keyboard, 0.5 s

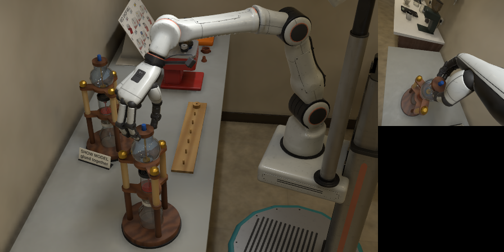R -138 824 1115, 4 100 -5, -73 0 -69, 50, tips 21 31 176, 33 102 178, 9 103 177, -14 61 79, -31 60 72. Base. Camera 1244, 0 59 81, 100 1 0

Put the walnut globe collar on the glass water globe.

> f4 x15 thumb -1 -6 2 index 1 4 1 middle 0 2 1
